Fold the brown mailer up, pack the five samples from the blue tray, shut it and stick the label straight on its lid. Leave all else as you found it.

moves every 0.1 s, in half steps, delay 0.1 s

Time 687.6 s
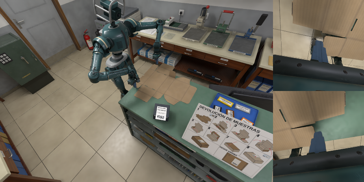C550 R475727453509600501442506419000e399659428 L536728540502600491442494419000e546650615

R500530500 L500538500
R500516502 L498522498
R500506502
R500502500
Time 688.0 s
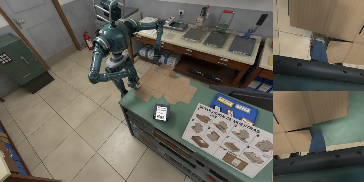C550 R474731453509600502442507419000e399660429 L536733540502599490442493419000e546652614

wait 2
R503502504 L494500497498500502500
R509500509502498498500 L491498495
R511490511 L493492495498498502500
R507478507502500498500 L495484495
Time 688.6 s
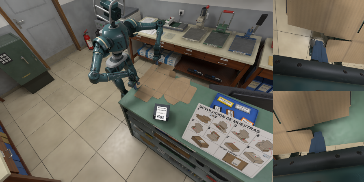C550 R476730454510599503443508418000e400660429 L535732539501599489443492418000e546652614

R509464511 L495476493
R512456518 L493468491
R519452526 L490460487
R526454535 L484456480
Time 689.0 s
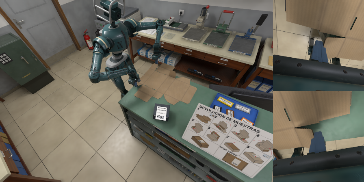C550 R478721458510599503443509419000e403658428 L533725537501599489443491418000e547650614

R533474546 L478460469
R540494555e560504505 L473468460
R543508560 L466484451
R543516560 L462498445
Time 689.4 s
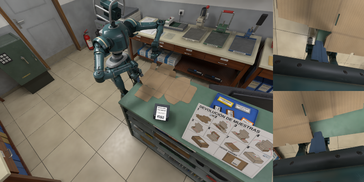C550 R487719470510599503443509419000e415659429 L527719527501599489443491418000e548648605

R538530553 L461510443e505508430
R531544542 L460518445e501510430
R521544529 L466530451e496516435
R512536518 L471540460
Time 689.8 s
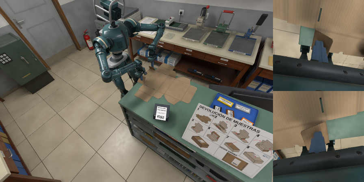C550 R493726478510599503442508419000e425665433 L520722517502599489443492418000e549650590

R505520507 L481540474
R500502498 L490534485
R486468482504500497500 L497520494
R472440462509500493500 L500502502500502502500
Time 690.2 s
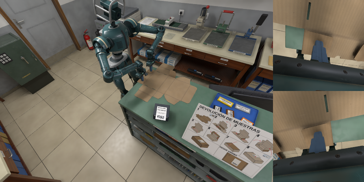C550 R492726478511599505443510419000e424665433 L517729513501599489443491418000e547655585

R459438441 L512466520496500503500
R451450438502500498536 L528438538491500505500
R457444471494500501500 L543438558493500505500
R469440510488500501500e493466493 L544452568498500502536
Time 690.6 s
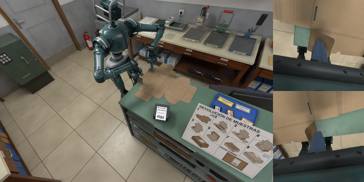C550 R483713467514599506443513419000e409657428 L522719521498599485443486419000e549650598

R494464535486500500500 L516446552501500494500
R511504540486502500500 L478440528505500489500
R515546522486502500500 L462464495506500487500e505474460
R514574504486500500500 L465504476506500487500
